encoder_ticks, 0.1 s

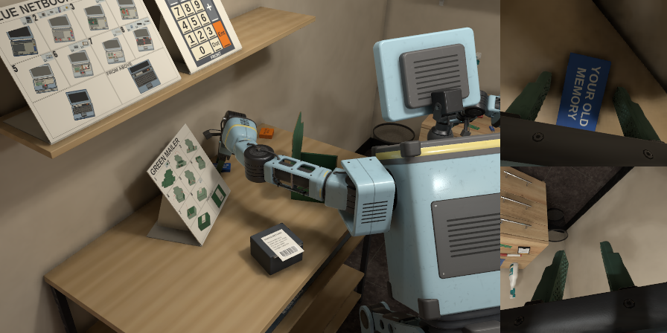R joints 129 63 -80 131 64 -82 -114, 530 -258 146, 65 3 -76, -4 100 0, 40. L joints 121 52 -87 51 69 -85 80, 629 601 15, 6 34 -94, 98 -18 0, 74. Torso joints 296. Base. Camera -978 725 1075, 82 -13 -55, -17 -99 -2
3516,2765,1133,3534,2778,1114,749,40,3419,2640,1057,2630,2828,1082,2956,74,296,0,0,2048

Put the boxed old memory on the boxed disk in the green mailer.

3516,2763,1133,3533,2778,1114,750,40,3417,2641,1057,2629,2828,1085,2955,34,296,0,0,2048
